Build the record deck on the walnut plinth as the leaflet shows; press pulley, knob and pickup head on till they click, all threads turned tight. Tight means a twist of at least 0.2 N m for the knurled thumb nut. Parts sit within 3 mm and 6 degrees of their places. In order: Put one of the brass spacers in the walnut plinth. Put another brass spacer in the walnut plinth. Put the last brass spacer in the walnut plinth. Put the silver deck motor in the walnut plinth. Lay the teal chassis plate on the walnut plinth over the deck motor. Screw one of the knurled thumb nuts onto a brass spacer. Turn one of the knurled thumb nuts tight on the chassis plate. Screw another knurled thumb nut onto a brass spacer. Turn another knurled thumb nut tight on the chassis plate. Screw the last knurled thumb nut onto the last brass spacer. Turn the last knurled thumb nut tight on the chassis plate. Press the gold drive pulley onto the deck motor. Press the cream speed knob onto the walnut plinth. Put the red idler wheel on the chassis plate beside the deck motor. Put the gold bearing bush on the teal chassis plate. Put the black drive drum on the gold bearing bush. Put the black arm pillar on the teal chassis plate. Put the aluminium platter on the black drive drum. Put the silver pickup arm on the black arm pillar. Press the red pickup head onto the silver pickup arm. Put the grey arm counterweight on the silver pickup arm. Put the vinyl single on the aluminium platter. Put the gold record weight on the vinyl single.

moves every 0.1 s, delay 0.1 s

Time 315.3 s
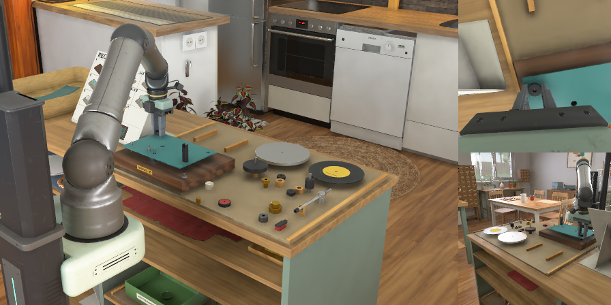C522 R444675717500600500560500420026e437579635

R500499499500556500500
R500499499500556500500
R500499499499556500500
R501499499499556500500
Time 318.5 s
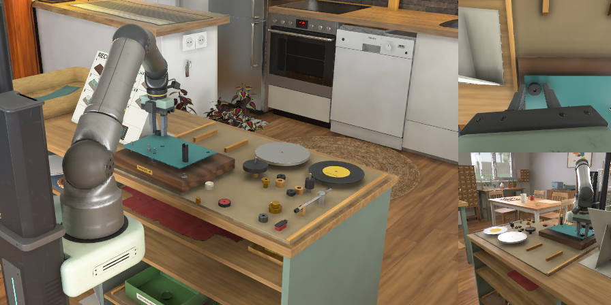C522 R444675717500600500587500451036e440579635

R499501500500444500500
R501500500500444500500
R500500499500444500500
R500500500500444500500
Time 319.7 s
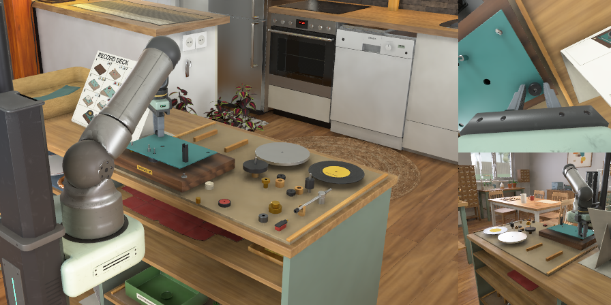C522 R444675717500600500440500580036e460588633

R500500500500444500500
R500500500500444500500
R500500500500448500500
R500501500500468500500
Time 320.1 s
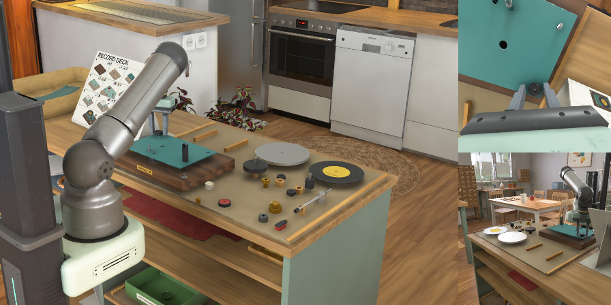C522 R444675717500600500400500507036e465592633

hold
hold
hold
R500500500500500500480
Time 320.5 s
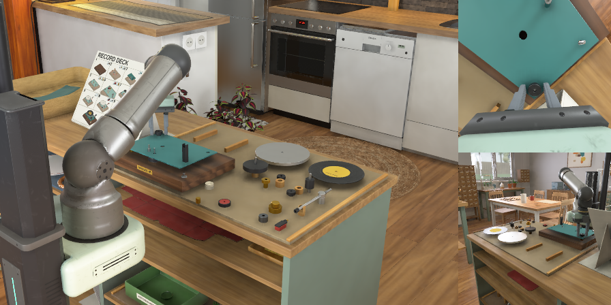C522 R444675717500600500401500489036e465592633

hold
hold
hold
R500500500500513500500
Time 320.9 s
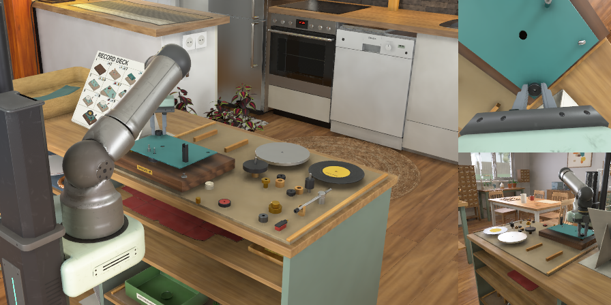C522 R444675717500600500401500488026e465592633

R500500500500536500500e496496500
R500500500500552500500
R500500500500556500500
R500500500500556500500
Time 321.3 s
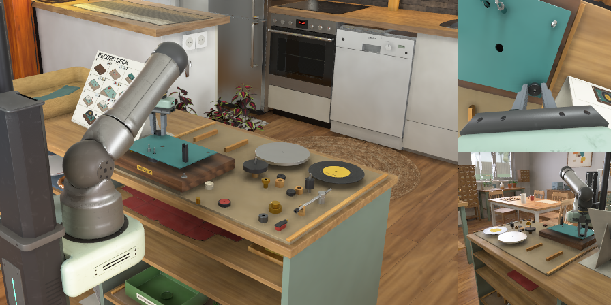C522 R444675717500600500411500546026e463590633

R500500500500556500500
R500500500500556500500
R501500500500556500500
R501500500500556500500
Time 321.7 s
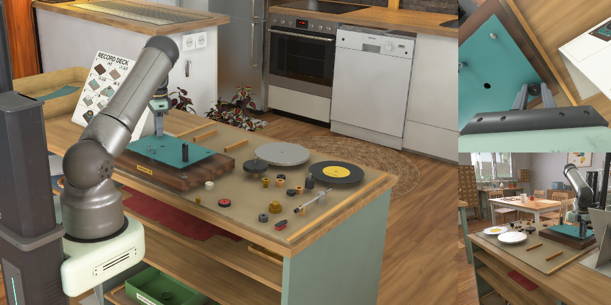C522 R444675717499600500488500599026e456585633

R501500500500556499500
R501500499500556499500
R501500499500556500500
R501500499499556500500
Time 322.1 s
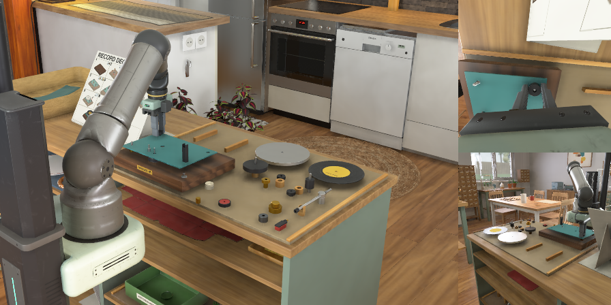C522 R444675717499600501568500573026e450582633

R501499499499556500500e488496502
R500499499499556500500
R500499499499556500500
R500499499499556500500
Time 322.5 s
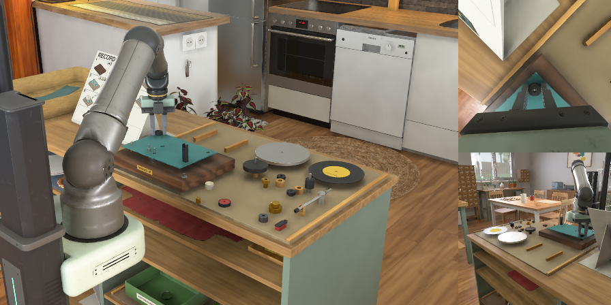C522 R444675717500600500600500495026e443580634

R500499499500556500500
R500499499500556500500
R500499499499556500500
R500499499499556500500
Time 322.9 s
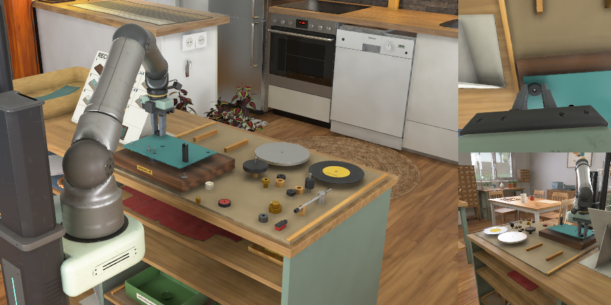C522 R444675717500600500560500420026e437579635

R500499499500556500500
R500499499500556499500
R500499499499556499500
R500499499500556500500
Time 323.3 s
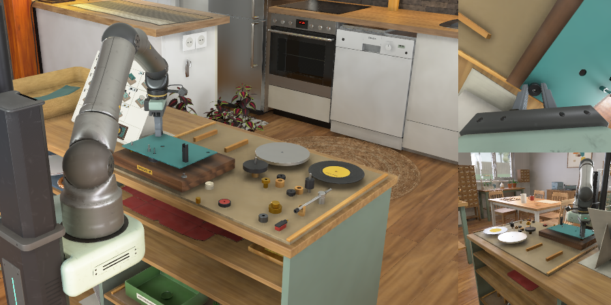C522 R444675717500600500478500403026e429579636

R500499500500556500500
R500499500500556500500
R500499500500556500500
R500499500500557500500e488503502
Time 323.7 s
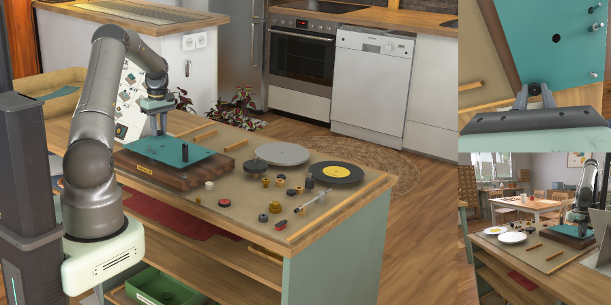C522 R444675717500600500411500454026e423580637

R500499500500557500500
R501499500500543500500
R501499500500520499500
hold
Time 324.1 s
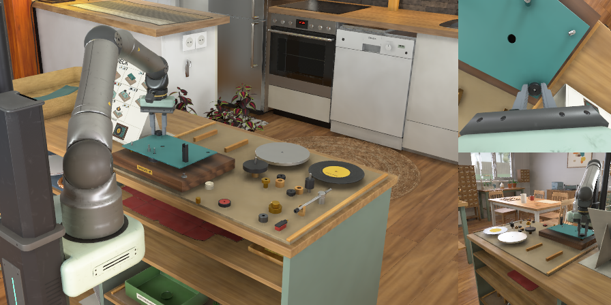C522 R444675717500600500401500512026e419581638

R500499500500502500500
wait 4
R501498500
hold
hold
R501498500500500500511
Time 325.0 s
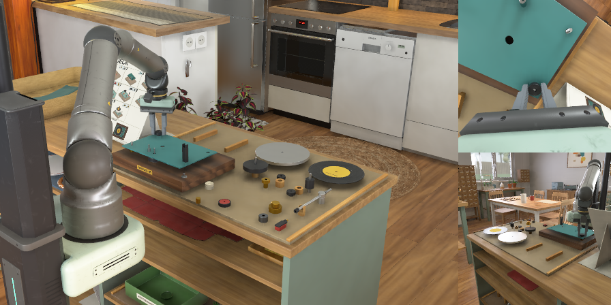C522 R444675717500600500401500514026e419581638

hold
hold
hold
R499501499500491500500
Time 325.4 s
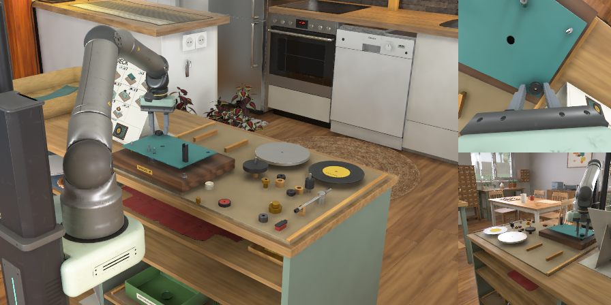C522 R444674717500600500401500514037e419581638

R499501499500473500500
R500500500500461500500
R501500500500458500500
R500500500500457500500
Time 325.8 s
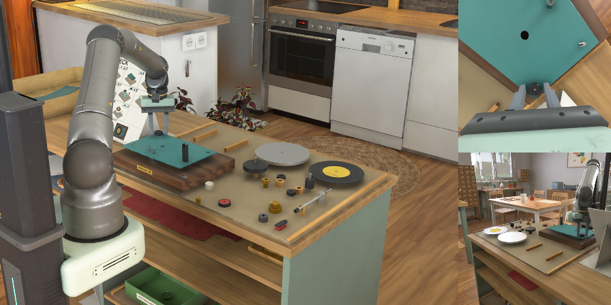C522 R444675717500600500405500470037e423580637

R500500500500457500500
R500500500500468500500
R500500500500485500500
hold
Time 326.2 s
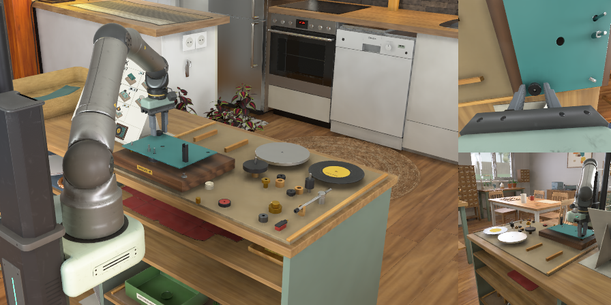C522 R444675717500600500432500427037e426579636

hold
hold
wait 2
R499501500
hold
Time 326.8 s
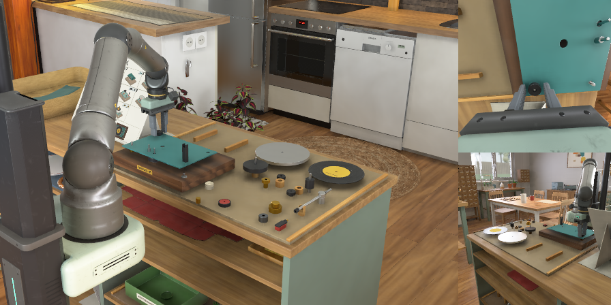C522 R444675717500600500434500425037e426579636

hold
hold
R500500500500500500480
hold
hold
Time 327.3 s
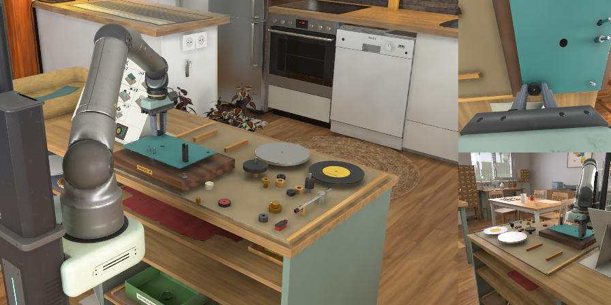C522 R444675717500600500434500425026e426579636

R500500500
R500500500500509500500
R500500500500524500500
R500500500500534500500
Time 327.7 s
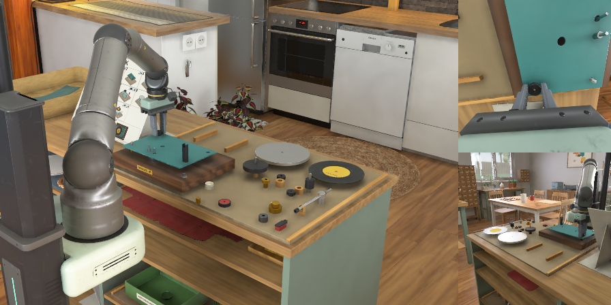C522 R444675717500600500423500437026e425579637

R500500500500537500500
R500500500500529500500
R500500500500514500500
hold
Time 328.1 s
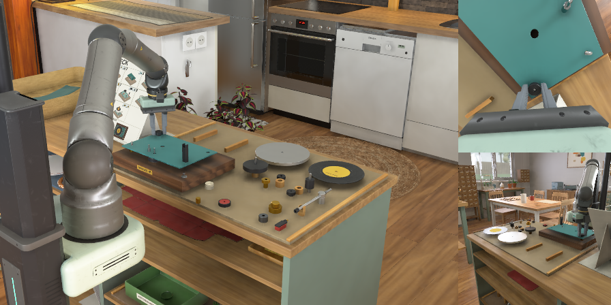C522 R444675717500600500404500471026e422580637

hold
R501500500500512500500
R501500500500521500500
R500500500500514500500
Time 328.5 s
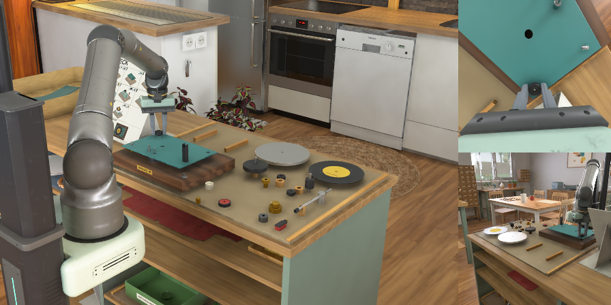C522 R444675717500600500401500487026e421580637

hold
R500500500500501500500
hold
R501500500500502500500
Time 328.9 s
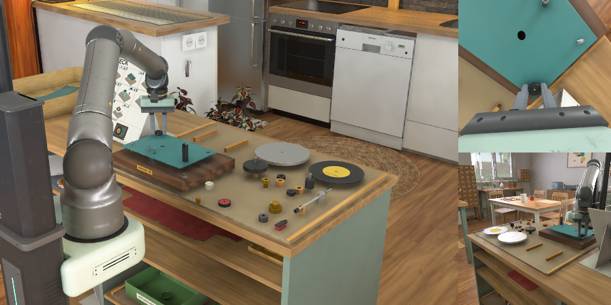C522 R444675717500600500400500491026e420580637

R501500500500511500500
R501500500500519499500
R501500500500514499500
hold
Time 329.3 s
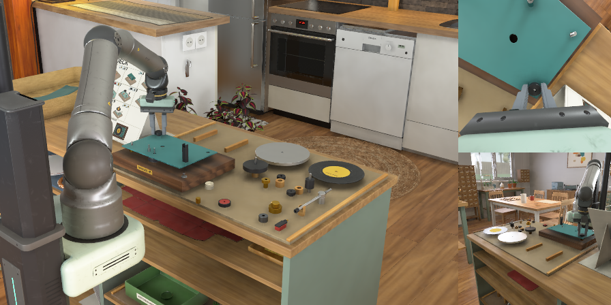C522 R444675717500600500400500508026e419581638

hold
R501500500500501500511
hold
hold
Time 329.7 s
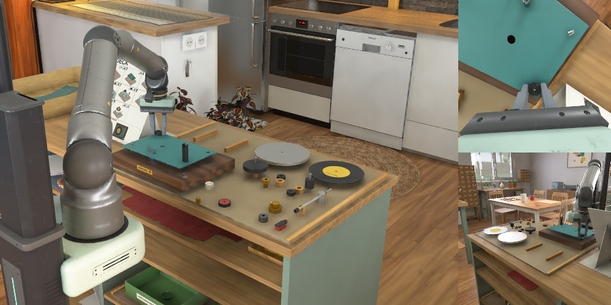C522 R444675717500600500401500510037e419581638

hold
R499500500
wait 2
R502492499
R506483497500498500500
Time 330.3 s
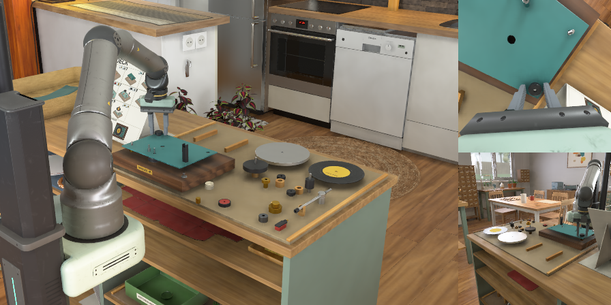C522 R444675717500600500401500511037e419581638

R517475491500487500500
R530474484500476500500
R540478478500468500500
R543485476499462500500
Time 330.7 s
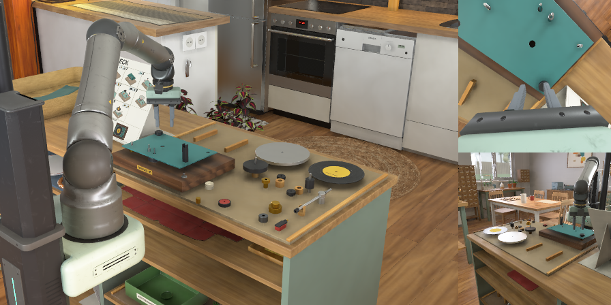C522 R454664712500600501401500485037e426572631

R544491476499458500500
R543495476500457500506
R542498477500456500500
R541500478500456500500
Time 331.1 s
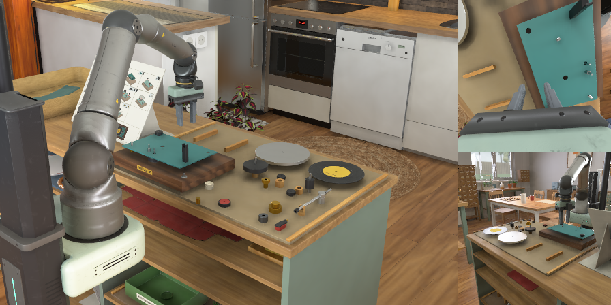C522 R471661702500600500425500434043e436568626

R540501478500456500500
R538502478499456500500
R538504479499455500500
R538505480500455500500
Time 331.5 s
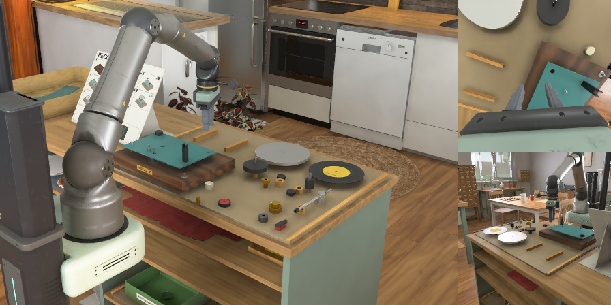C522 R491661691500600500492500400043e451566619

R538505479500456500500
R538507479500456500500
R539508479500456500500
R539509478500456500500
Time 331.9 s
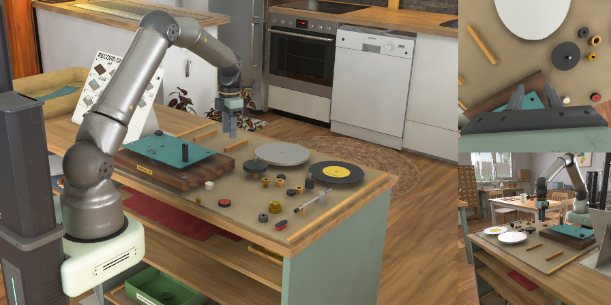C522 R509664682500600500557500418043e464568613

R540511477500456500500
R542513477500456500500
R543515477500458500500
R543518477500461500500
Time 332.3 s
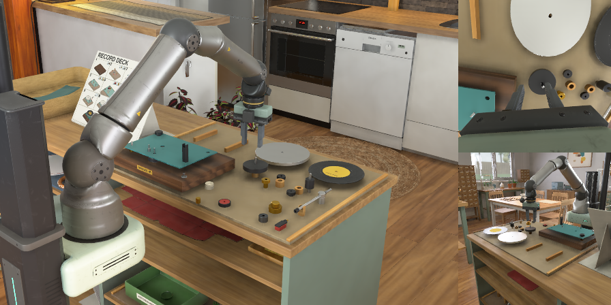C522 R525668673500600500593500464043e474572608

R539522478500466500500
R533524481500473499500
R521521488500484499500
R511516494
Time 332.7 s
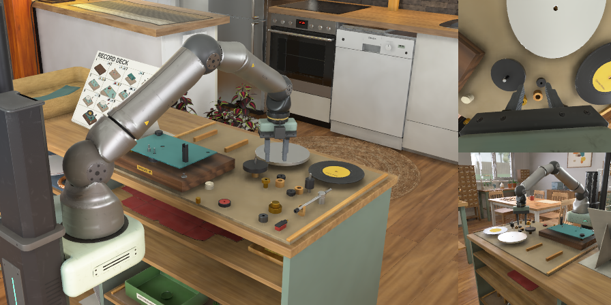C522 R543679663500600500598500518043e489582603

R505510498
R501505499
R500501500
hold
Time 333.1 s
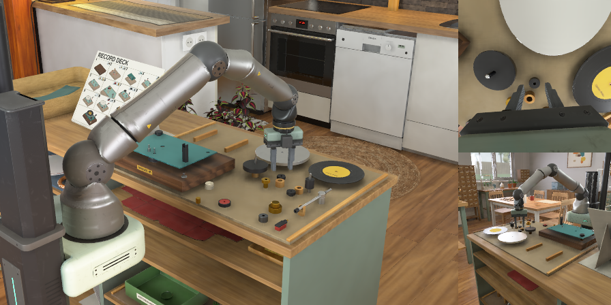C522 R545683662500600500598500520043e490583603

hold
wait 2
R500509500
R500517500
R500519500
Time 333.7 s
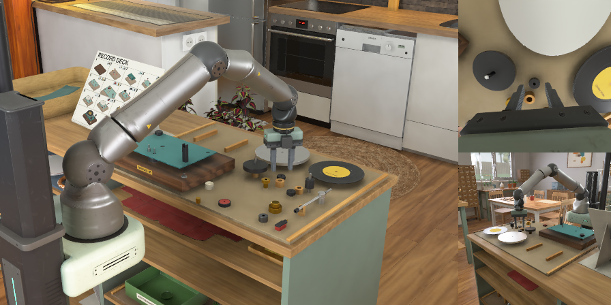C522 R545685662500600500598500520043e491585604

R500516500
R500510500
R500505500
hold
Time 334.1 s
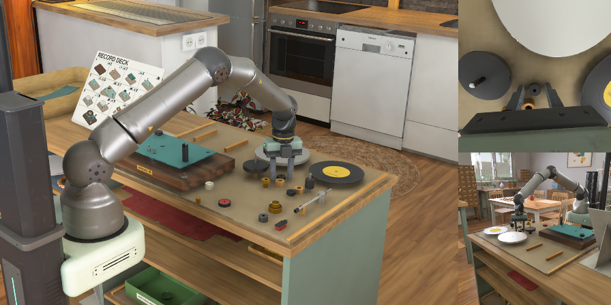C522 R545691662500600500598500520043e492587604

hold
R500500500500500500474
hold
hold
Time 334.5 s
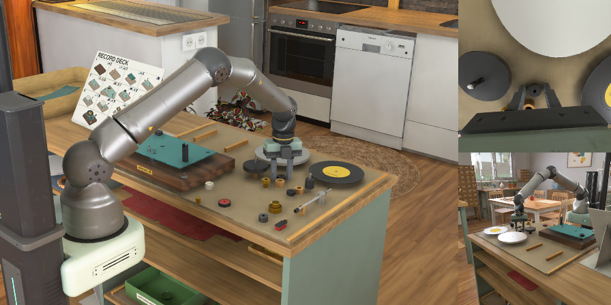C522 R545691662500600500598500520026e492588604

hold
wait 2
R500492500
R499482500500499500500e498492494
R494470502500497500500
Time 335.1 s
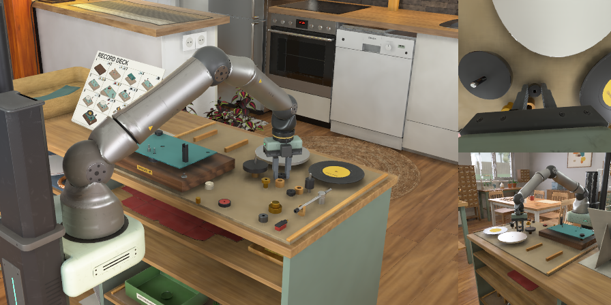C522 R545688662500600500598500521026e491586603

R487462504500493500500
R474463508500484500500
R463471510500475500500
R456478512500469500500
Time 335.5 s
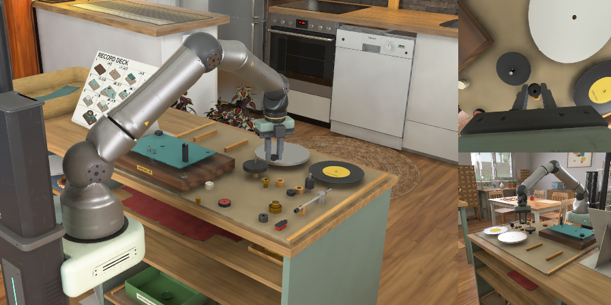C522 R534672665501600501590499543026e484575600

R453483513499465501500
R452487513499462501500
R452490513500460500500
R452491513500459500500
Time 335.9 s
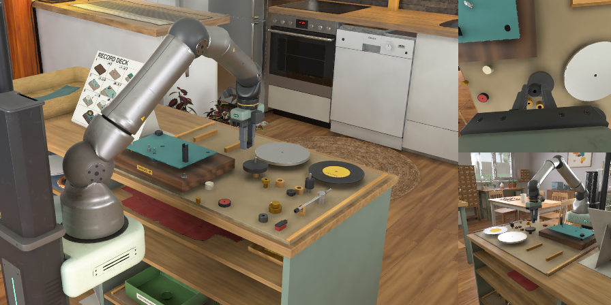C522 R513666671501600500551500586026e477567598

R453493513500458501500
R454494513500457501500
R454495513500457500500
R454496513500457500500
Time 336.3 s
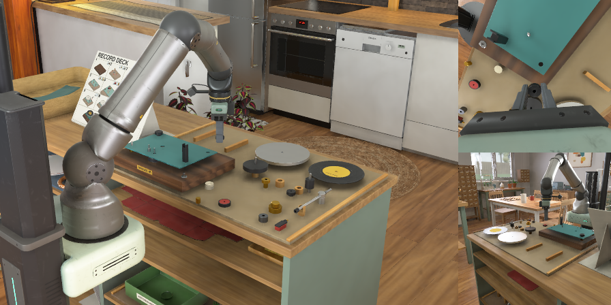C522 R492663677500600500487500599026e473564598

R455497512500458501500
R455498512500458501500
R453498513500457500500
R452498514500457500500
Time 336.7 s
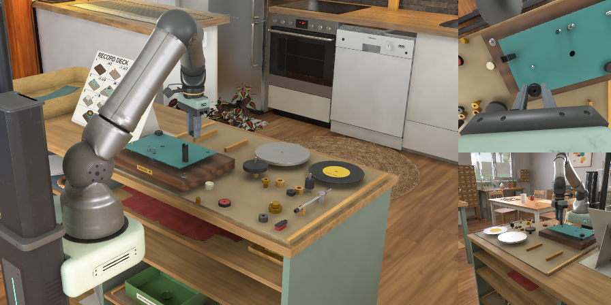C522 R471662682500600500428500569026e471564600

R451500513500459501500
R451501513500460501500e500510516
R451501513500462500500e499511518
R451502514500465500500
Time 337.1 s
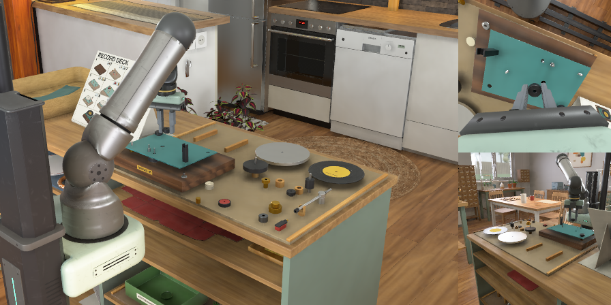C522 R449662688500600500401500514026e470568608

R451503514500468501500
R455504512501475501500
R462505510501482500500
R473504508500490500500
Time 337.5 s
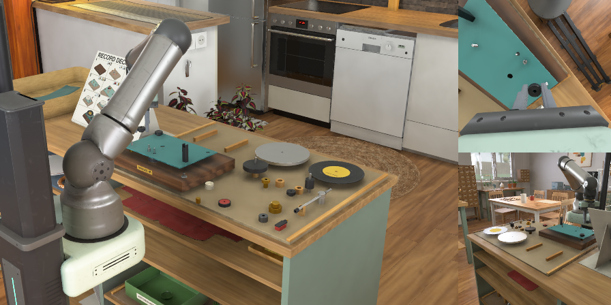C522 R431663693500600500403500477026e467572615

R484504505
R492503502
R497502501
R499501500500500500500
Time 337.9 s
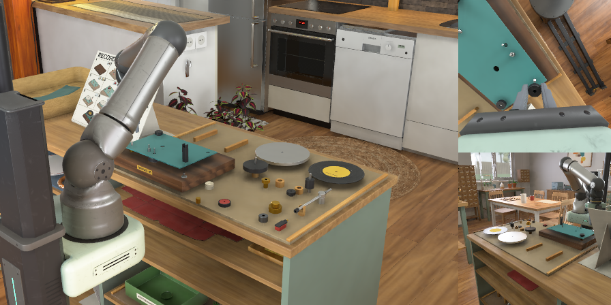C522 R424665695500600500404500471026e464574620

hold
R500500500
hold
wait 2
R500507500
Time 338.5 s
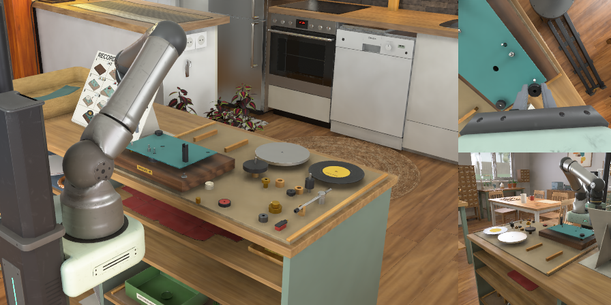C522 R424665695500600500404500471026e464574620

R500514500
R500517500
R501515500
R501512500
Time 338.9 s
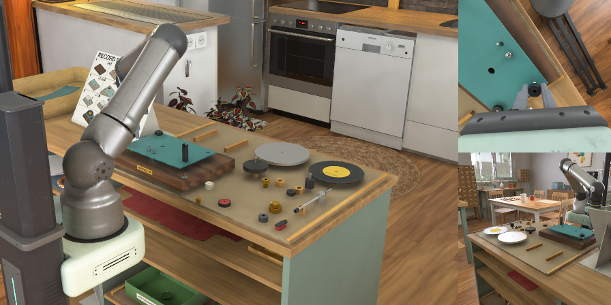C522 R424672695500600500404500471026e464577622

R500509500
R499507500
R500505501
hold
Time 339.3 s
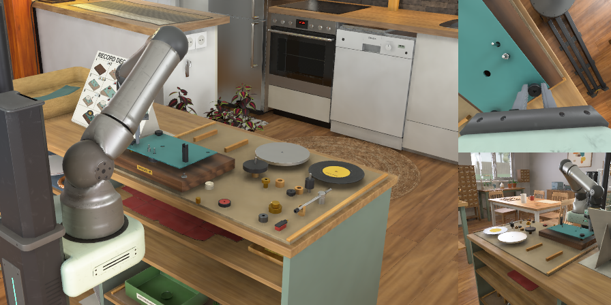C522 R424675694500600500404500471026e465578623

R500500501
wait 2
R500500501500523500500
R500500501500546500500
R500500501500554500500
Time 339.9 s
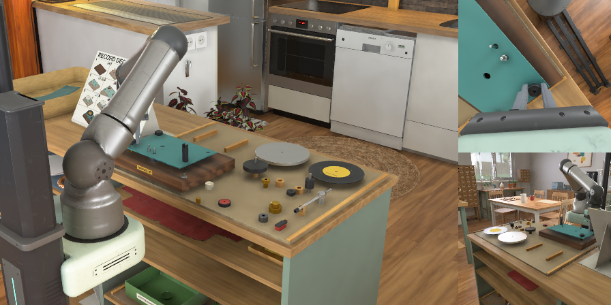C522 R424675694500600500400500495026e461576623

R501500501500554499500
R501500501500554499500
R501500501500555499500
R501500501500555499500
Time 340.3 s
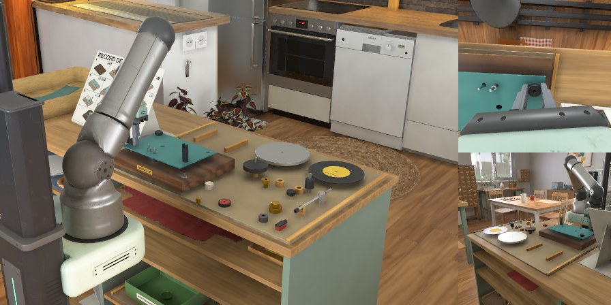C522 R424675695499600500422500563026e455572622

R501500500500554499500
R501500500500554499500
R501500500500554500500
R501500500500554500500
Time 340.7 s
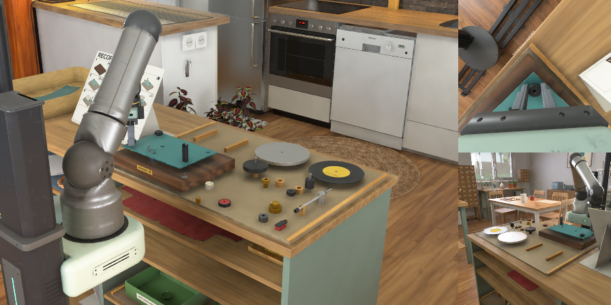C522 R424675695500600500505500600026e445567622

R501500500500554499500
R501500499500554499500
R501500499500554500500
R501500499500554500500
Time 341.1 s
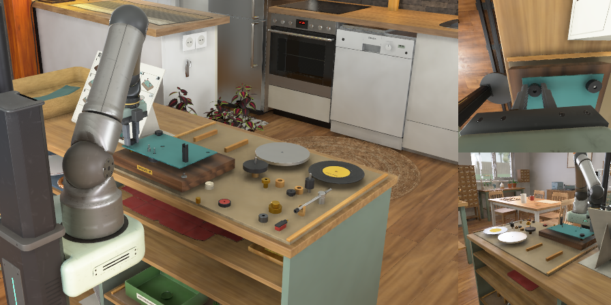C522 R424675695500600501578500563026e437564621

R501500499499554500500
R501500499499554500500
R501500499500554500500
R501500499500554500500
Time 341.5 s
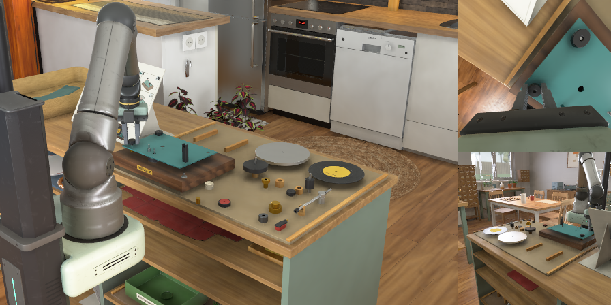C522 R424675695500600500599500484026e429563622

R500500499500554500500
R500500499500554500500
R500499499500554500500
R500499499500554500500
